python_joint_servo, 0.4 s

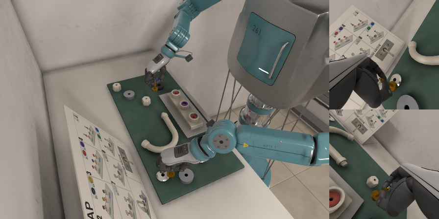R joints 30 49 -53 120 14 -67 57, 449 -206 874, 9 1 -100, 99 10 9, 0, tips 18 36 106, 19 54 107, 6 44 69. L joints 55 41 -71 88 39 -43 33, 565 183 859, 9 -3 -100, -92 39 -9, 0, tips 18 -36 106, 19 -53 108, 7 -44 68. Torso joints 357. Base. Camera 754 497 1480, -33 -64 -70, -90 43 3
right.servo_j([0.519, 0.857, -0.928, 2.094, 0.244, -1.162, 0.996])
right.gripper.move(0.000)
right.move_thumb(0.018, 0.036, 0.106)
right.move_index(0.019, 0.054, 0.107)
right.move_middle(0.006, 0.044, 0.069)
left.servo_j([0.957, 0.709, -1.234, 1.535, 0.672, -0.747, 0.571])
left.gripper.move(0.000)
left.move_thumb(0.018, -0.036, 0.106)
left.move_index(0.019, -0.053, 0.108)
left.move_middle(0.007, -0.044, 0.068)
torso.move(0.357)
base.move(0.000, 0.000, 0.000)

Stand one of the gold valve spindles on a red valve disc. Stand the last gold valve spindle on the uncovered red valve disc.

right.servo_j([0.478, 0.698, -1.011, 2.322, 0.036, -1.557, 1.150])
right.move_thumb(0.018, 0.042, 0.104)
right.move_index(0.020, 0.050, 0.105)
right.move_middle(0.006, 0.044, 0.066)
left.servo_j([1.011, 0.753, -1.333, 1.718, 0.819, -0.725, 0.380])
left.move_thumb(0.019, -0.041, 0.103)
left.move_index(0.020, -0.048, 0.105)
left.move_middle(0.007, -0.044, 0.064)
